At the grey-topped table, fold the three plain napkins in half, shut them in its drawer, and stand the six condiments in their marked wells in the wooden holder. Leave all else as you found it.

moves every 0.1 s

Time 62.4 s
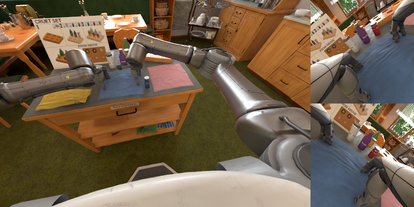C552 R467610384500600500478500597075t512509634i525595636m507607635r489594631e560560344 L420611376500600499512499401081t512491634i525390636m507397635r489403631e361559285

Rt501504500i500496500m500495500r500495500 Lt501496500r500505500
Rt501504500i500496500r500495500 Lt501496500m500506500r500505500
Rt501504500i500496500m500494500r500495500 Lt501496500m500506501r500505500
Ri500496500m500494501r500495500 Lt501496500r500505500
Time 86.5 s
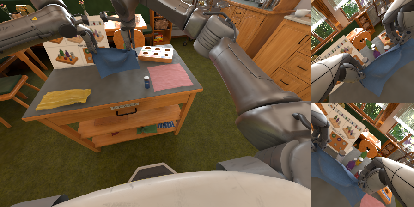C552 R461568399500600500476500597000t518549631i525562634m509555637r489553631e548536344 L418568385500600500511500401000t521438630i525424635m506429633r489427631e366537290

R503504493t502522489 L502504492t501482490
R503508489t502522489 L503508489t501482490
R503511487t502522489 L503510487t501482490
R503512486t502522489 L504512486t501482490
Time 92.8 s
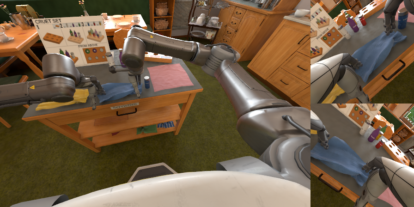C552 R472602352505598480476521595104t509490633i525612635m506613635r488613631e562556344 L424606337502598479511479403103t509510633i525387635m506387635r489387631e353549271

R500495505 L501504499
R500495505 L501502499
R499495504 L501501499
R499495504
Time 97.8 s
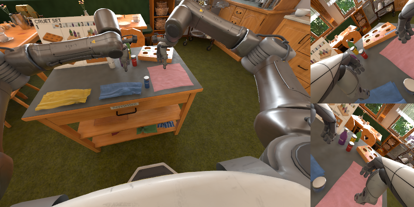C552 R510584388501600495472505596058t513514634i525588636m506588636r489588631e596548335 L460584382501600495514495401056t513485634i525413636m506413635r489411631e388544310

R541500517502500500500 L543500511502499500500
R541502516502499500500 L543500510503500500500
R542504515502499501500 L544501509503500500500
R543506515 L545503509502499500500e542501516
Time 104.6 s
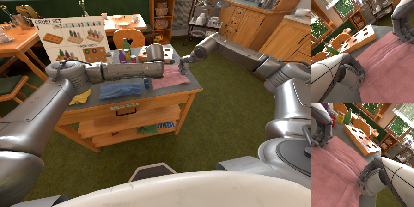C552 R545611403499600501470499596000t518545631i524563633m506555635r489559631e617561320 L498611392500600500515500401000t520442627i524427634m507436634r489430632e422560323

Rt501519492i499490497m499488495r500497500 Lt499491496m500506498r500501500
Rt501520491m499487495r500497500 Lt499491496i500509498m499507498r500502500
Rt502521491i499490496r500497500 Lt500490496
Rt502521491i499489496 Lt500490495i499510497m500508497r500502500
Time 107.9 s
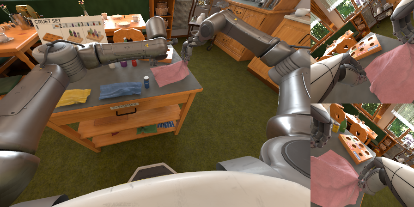C552 R546588407500600500470500596000t518548631i525562634m504550635r489552631e615551323 L498589395500600500515500401000t519447633i525432635m506447634r489443632e425546324

R499489503t501519490 L499489502
R499496500t501519491i498487495 Li500505500
Rt501519491 L499499499i500505500
Rt501519491 Li500506499
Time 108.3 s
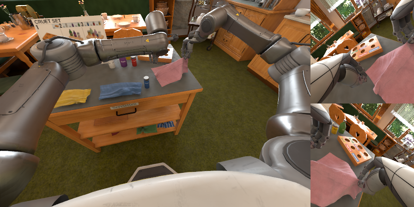C552 R546586408500600500470500596000t519549631i525562634m503549634r489551631e614550323 L498586396500600500515500401000t519449633i525437636m506448634r489445632e425544324

Rt501519491 Lt499505501i500507500m500497502
R499499499t501519491 Lt499505501i500507500
Rt501519491 Lt500503500i499505499
Rt501519490 Lt500501500i499503498m499497501
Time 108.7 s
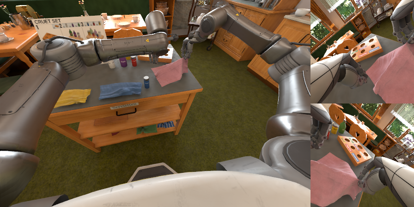C552 R546586408500600500470500596000t519549631i525563634m503549634r489551631e614550323 L498586396499600500515500401000t518452633i526441637m506448634r489445632e425544324

Rt501519490 Li499502498
Rt501519490 Lt500499499i499503498
Rt501519490
Rt501519490
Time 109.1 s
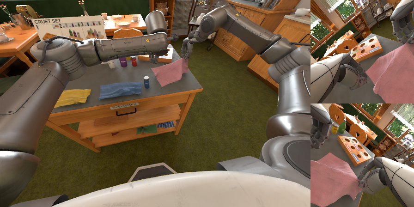C552 R546586408500600500470500596000t519549631i525563634m503549634r489551631e614550323 L498586396500600500515500401000t518452633i525441635m505446635r489445632e425544324

Rt501519490 L502504499500499500500t499504501i500498500m500494501r500494501
Rt501519490 L505510501500497500500t497519502i501485501m501485502r500485501
Rt501519490 L508514502500496500500t496526501i501480501m501475501r500472501
Rt501519490 L508515501500497500500t496527500i499481500m501473500r500479500
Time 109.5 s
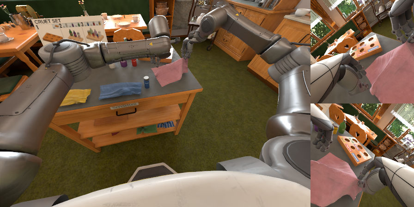C552 R546586408500600500470500596000t519549631i525563634m503549634r489551631e614550323 L501590397499600500519500402031t515473635i526425636m506426637r489423633e428546325

Rt501519490 L506514501500497499500i499486499m500483499r500489499
Rt501519490 L505514501m500492499r500493498
Rt501519490 L504513501501498500500
Rt501519490 L503513499i500498500
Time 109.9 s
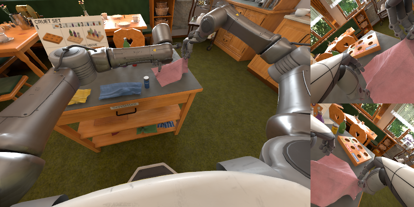C552 R546586408500600500470500596000t519549631i525563634m503549634r489551631e614550323 L503596398500600500522500403055t513485634i525414635m506413636r489413631e432550325

Rt501519490 L502513499
Rt501519490 L500513499
Rt501519490 L500513499
Rt501519490 L500513499
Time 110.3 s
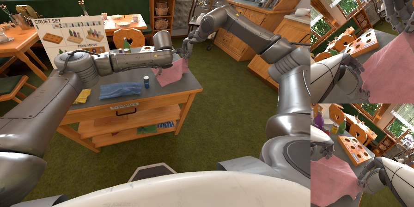C552 R546586408500600500470500596000t519549631i525563634m503549634r489551631e614550323 L504602398500600500522500403056t513485634i525413635m506413636r489413631e433554325

Rt501519490 L500512499e502506499
Rt501519490 L500512499
Rt501519490 L500512499
Rt501519490 L500513498
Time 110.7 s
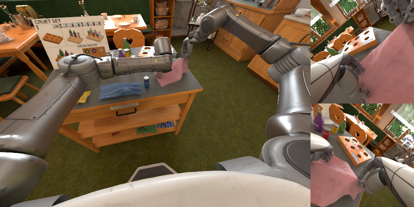C552 R546586408500600500470500596000t519549631i525563634m503549634r489551631e614550323 L504608398500600500522500403056t513485634i525413635m506413636r489413631e433556325

Rt501519490 L499508498
Rt501519490
Rt501519490
Rt501519490
Rt501519490 Lt500498500i500501500m500501500r500501500
Rt501519490 Lt501495500i500505500m500505500r500504500
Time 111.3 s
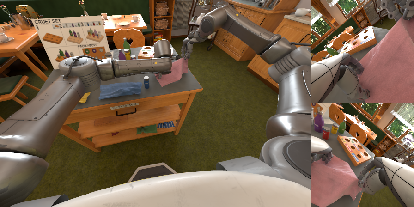C552 R546586408500600500470500596000t519549631i525563634m503549634r489551631e614550323 L504610398500600500522500403054t513484634i525414635m506413636r489413631e433558324

Rt501519490 Lt501495500r500505500
Rt501519490 Lt501495500i500505500m500505500r500505500
Rt501519490 Lt501496500i500505500m501505500r500505500
Rt501519490 Lt501496500i500505500m501505500r500505500
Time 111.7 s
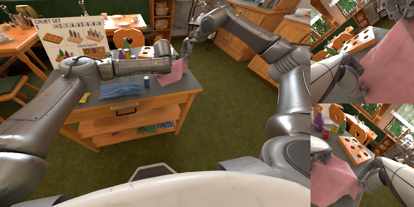C552 R546586408500600500470500596000t519549631i525563634m503549634r489551631e614550323 L504610398500600500522500403041t514478634i525421635m507421636r489420631e433558324

Rt501519490 Lt501497500i500505500m500505500r500505500
Rt501519490 Lt501496500i500505500m500505500r500504500
Rt501519490 Li500505500m500505500r500504500
Rt501519490 Lt501496500i500505500m500505500r500504500
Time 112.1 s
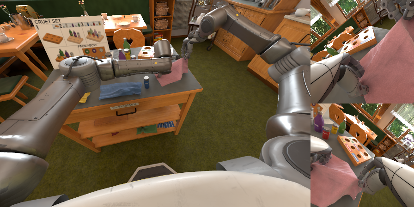C552 R546586408500600500470500596000t519549631i525563634m503549634r489551631e614550323 L504610398500600500522500403030t515474634i525427635m507427636r489426631e433558324

Rt501519490 Lt501496500i500505500m500506500r500504500
Rt501519490 Lt501496500i500505500m500506500r500504500
Rt501519490 Lt501496500i500505500m500506500r500504500
Rt501519490 Lt501496500i500505500m500506500r500504500
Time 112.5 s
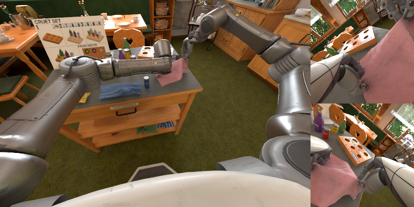C552 R546586408500600500470500596000t519549631i525563634m503549634r489551631e614550323 L504610398500600500522500403019t515469634i525434635m507435636r489431631e433558324

Rt501519490 Lt501496500i500505500m500506500r500504500
Rt501519490 Lt501496500i500505500m500506500r500504500
Rt501519490 Lt501496500i500505500m500506500r500504500
Rt501519490 Lt501496501i500505500m500506500r500504500
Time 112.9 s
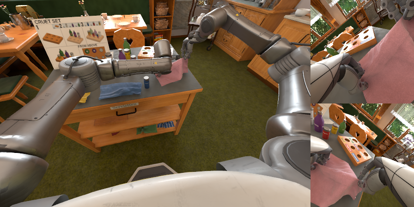C552 R546586408500600500470500596000t519549631i525563634m503549634r489551631e614550323 L504610398500600500522500403007t516464634i525440636m507442636r489436631e433558324

Rt501519490 Lt501496501i500506500m500506500r500504500
Rt501519490 Lt501495500i500506500m500506500r500504500
Rt501519490 Lt501493499i500506499m500504499r500505500
Rt501519490 Lt501493499r500505500
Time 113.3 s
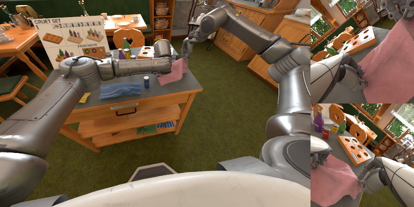C552 R546586408500600500470500596000t519549631i525563634m503549634r489551631e614550323 L504610398500600500522500403000t517461635i525446636m507447636r489442631e433558324

Rt501519490 Li500504499r500505500
Rt501519490 Lt501490497i498505498m499505498r500506500
Rt501519490 Lt502478492i496512495m499508496
Rt501519490 Lt504467485i495518492m499511494
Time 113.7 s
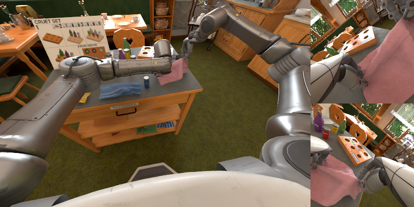C552 R546586408500600500470500596000t519549631i525563634m503549634r489551631e614550323 L504610398500600500522500403000t517460635i524447635m507448636r489448631e433558324

Rt501519490 Lt504466484m499511494
Rt501519490 Lt504466484
Rt501519490 Lt504466484
Rt501519490 Lt504466485
Rt501519490 Lt504466485
Rt501519490 Lt504466485
Rt501519490 Lt504466485
Rt501519490 Lt504466485
Rt501519490 L499496499t504466485
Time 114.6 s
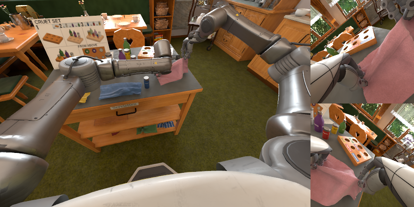C552 R546586408500600500470500596000t519549631i525563634m503549634r489551631e614550323 L504610398500600500522500403000t517460635i524448635m508447636r489448631e433558324

Rt501519490 L498492499500501500500t504466485
Rt501519490 L498488499t504466485
Rt501519490 L498486499500502500500t504466485
R500498499t501519490 L498486500t504466485
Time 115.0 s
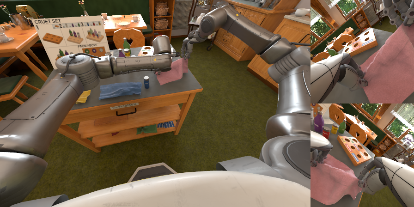C552 R546586408500600500470500596000t519549631i525563634m503549634r489551631e614550323 L503605398500600500520500402000t517459635i524447635m508447636r489448631e432556324

Rt501519490 L498485500500502500500t504466485
R499497499t501519490 L498484500500502499500t504466485
R499497499t501519490 L498482501500502499500t504466485
R498496500t501519490 L497481502500503500500t504466485e499487500
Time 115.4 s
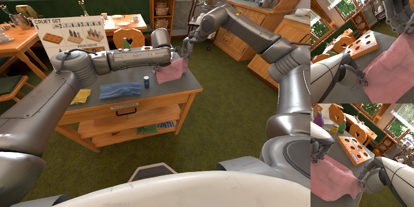C552 R546585408500600500470500596000t519549631i525563634m503549634r489551631e614550323 L503599399500600500518500402000t517459635i524447635m508447636r489448631e431553325

R499495501t501519490 L497479502500503500500t504466484
R499494502t501519490 L498478502500503500500t504466484
R499493502t501519490 L498478503500503500500t504466484
R498493502t501519490 L497478504t504466485
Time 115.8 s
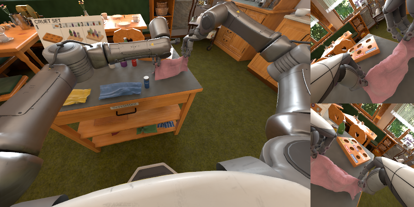C552 R546583409500600500470500596000t519549631i525563634m503549634r489551631e613549324 L502590401500600500513500401000t517459635i524447635m508447636r489448631e430547325

R498492502t501519490 L497479504500501500500t504466485
R498492503t501519490 L497480504t504466484
R499491504t501519490 L498480505t504466484
R498490504t501519490 L498481506t504466484
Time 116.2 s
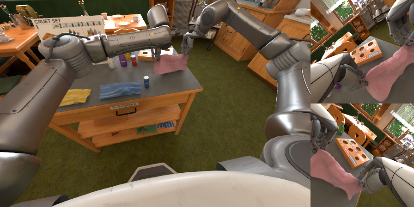C552 R545580411500600500470500596000t519549631i525563634m503549634r489551631e612548325 L502582403500600500513500401000t517459635i524447635m508447636r489448631e431542325

R498489505t501519490 L499482506t504466485
R497488507t501519490 L498483507t504466485
R498487508t501519490 L498483507t504466484
R498486509t501519490 L497484508t504466484
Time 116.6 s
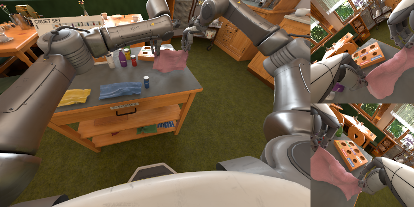C552 R545576414500600500470500596000t519549631i525563634m503549634r489551631e609546327 L501576407500600500513500401000t517459635i524447635m508447636r489448631e434539325

R498484509t501519490 L498483508t504466484
R497484509t501519490 L498484509t504466485
R497484510t501519490 L498485509t504466485e513490499
R498488507t501519490 L498489506t504466484
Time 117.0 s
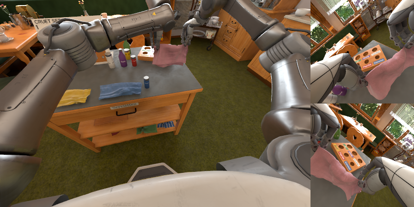C552 R544570419500600500470500596000t519549631i525563634m503549634r489551631e604544330 L500570411500600500513500401000t517459635i524447635m508447636r489448631e438535324

Rt501519490 Lt504466484
Rt501519490 Lt504466484
Rt501519490 Lt504466485
Rt501519490 Lt504466485
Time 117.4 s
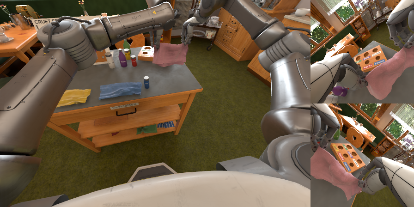C552 R544570419500600500470500596000t519549631i525563634m503549634r489551631e604543330 L501569411500600500513500401000t517459635i524447635m508447636r489448631e439534324

Rt501519490 Lt504466484
Rt501519490 Lt504466484
Rt501519490 Lt504466484
Rt501519490 Lt504466485
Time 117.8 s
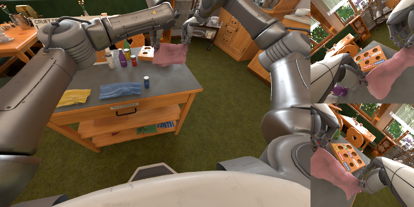C552 R544570419500600500470500596000t519549631i525563634m503549634r489551631e604543330 L501570411500600500513500401000t517459635i524447635m508447636r489448631e439534324

Rt501519490 L499499499t504466485
Rt501519490 Lt504466484
R499500499t501519490 L499500498t504466484
R499503498t501519490 L499503497t504466484
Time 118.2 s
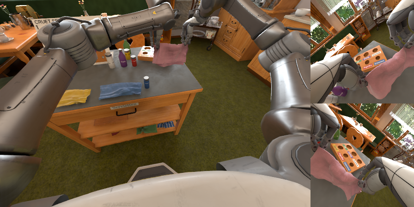C552 R544570419500600500470500596000t519549631i525563634m503549634r489551631e604543330 L500570411500600500513500401000t517459635i524447635m508447636r489448631e439534324

R500507497t501519490 L498507496t504466485
R500509496t501519490 L498510495t504466485
R500510495t501519490 L498511494t504466484
R499511493t501519490 L498511492t504466484
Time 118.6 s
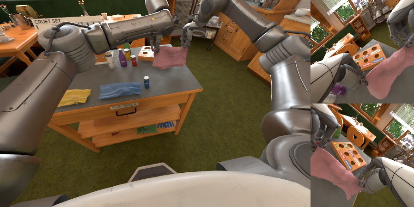C552 R544574418500600500471500596000t519549631i525563634m503549634r489551631e605545330 L500574410500600500513500401000t517459635i524447635m508447636r489448631e436537324

R500511491t501519490 L498511489t504466484
R501511488t501519490 L499511487t504466485
R502511486t501519490 L500512485t504466485
R502512484t501519490 L500512484t504466484
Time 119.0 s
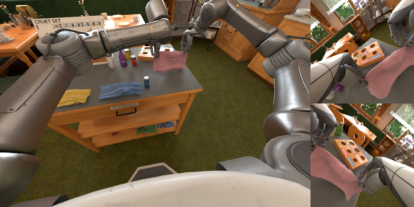C552 R545579414500600500471500596000t519549631i525563634m503549634r489551631e609547327 L500579405500600500513500401000t517459635i524447635m508447636r489448631e432540325

R501512484t501519490 L499513484t504466484
R502513484t501519490 L499513484t504466484
R501512483t501519490 L500513483t504466485e491507499
R502513482t501519490 L500513482t504466485
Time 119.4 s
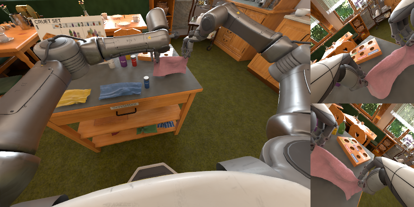C552 R546585407500600500470500596000t519549631i525563634m503549634r489551631e614549323 L500585398500600500513500401000t517459635i524447635m508447636r489448631e428543324

R502513482t501519490 L500512481t504466484
R502513482t501519490 L501513481t504466484
R502512482t501519490 L501513482t504466484
R502513482t501519490 L501513482t504466485
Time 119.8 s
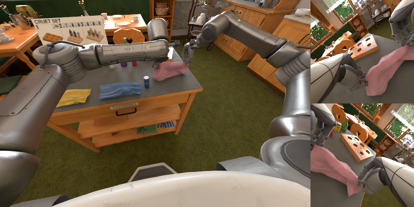C552 R547591400500600500470500596000t519549631i525563634m503549634r489551631e619551319 L501591391500600500513500401000t517459635i524447635m508447636r489448631e424547324

R503512482t501519490 L501512482t504466485
R502512482t501519490 L502513482t504466484
R502511482t501519490 L502512482t504466484
R502512482t501519490 L503512482t504466484
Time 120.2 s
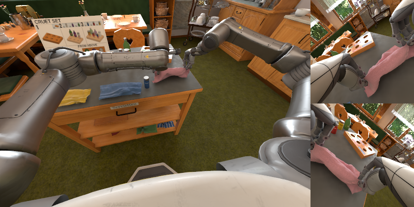C552 R548596393500600500471500596000t519549631i525563634m503549634r489551631e623552315 L502596384500600500513500401000t517459635i524447635m508447636r489448631e422551324

R502511482t501519490 L502512482t504466485e497505499
R503511483t501519490 L502511483t504466485e498507499
R502510483t501519490 L502510484t504466484e498506499
R502511483t501519490 L503511484t504466484e499508499
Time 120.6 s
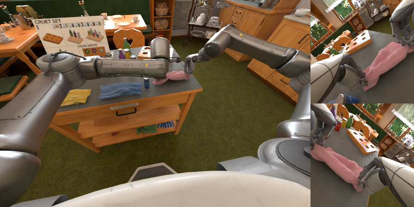C552 R549601387500600500470500596000t519549631i525563634m503549634r489551631e627552311 L503601378500600500513500401000t517459635i524447635m508447636r489448631e421553323

R502511484t501519490 L502511484t504466484
R502509485t501519490 L502510484t504466485
R501509485t501519490 L502510484t504466485
R502508485t501519490 L501508486t504466484
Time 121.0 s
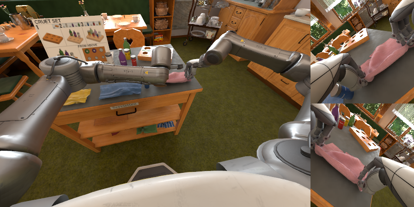C552 R550606381500600500470500596000t519549631i525563634m503549634r489551631e630553308 L504606372500600500513500401000t517459635i524447635m508447636r489448631e420557323

R502507486t501519490 L501506486t504466484
R501504488t501519490 L502505488t504466484
R501503489t501519490 L502503489t504466485
R501502490t501519490 L501502490t504466485
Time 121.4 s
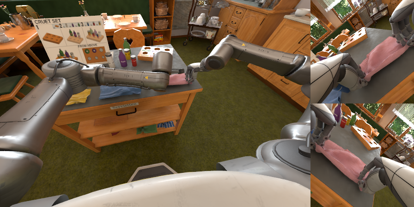C552 R551608376500600500471500596000t519550631i525563634m503549634r489551631e632553305 L505608367500600500513500401000t517459635i524447635m508447636r489448631e420559323

R501501491t501519490 L500501491t504466484
Rt501519491 Lt504466484
Rt501519491 Lt504466484
Rt501519491 Lt504466485
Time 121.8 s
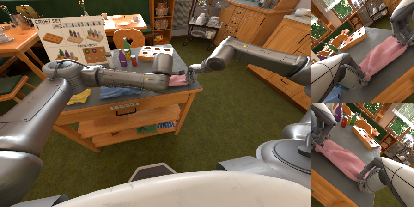C552 R552608375500600500470500596000t519550631i525563634m503549634r489551631e633552304 L505608366500600500513500401000t517459635i524447635m508447636r489448631e420559323

Rt501519490r500500501 Lt504466485
Rt501518491i498487495r500501501 L500499498t504468485i496517492m497510494r500499500
R499499497t499504497i499496498m502503500r500505500 L500499497t501482492i500501500m499498498r500490502
R499499496t496481503i500513501m502521502r500521502 L500499496499500500500t498508498i501482501m500480500r500476502
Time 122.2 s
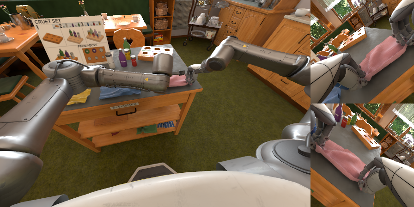C552 R552608374500600500470500596000t519550630i525564634m504551634r489554631e633552304 L506608365500600500513500401000t517457634i525444636m506445635r489442632e420559323

R500499495499500499500t494467503i500520501m502532502r499533501 L500499495t496526500i502472501m501470500r500468500
R500498494498500499500t494462503i500522501m502530501r500524500 L500499494498500500500t495532501i500470499m499476500r500475499
R500498494498500499500t497480500i500513500m501514499r500510498 L501498494498500499500t497520500i499481498m499486499r500488498
R500498494498500499500i500505500m501508499r501506499 L501498494498500499500t499506500i499493499m500493500r500496499
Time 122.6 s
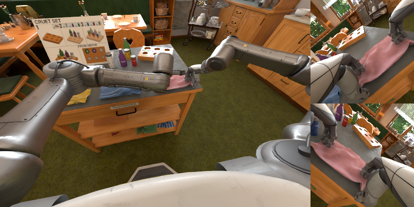C552 R552608372501600498470503596054t513514633i525587635m506583635r488582632e633552303 L506608363501600497513497401054t513485634i525414635m506416635r489414631e420560323

R501498493497500499500t500500501 L501498492497500500500
R501497492497500499500r500504500 L501498491497500500500m500498500
R500496492497500499500t500501500m500501500 L501497491497501499500
R500495493497500499500 L501495492497500499500
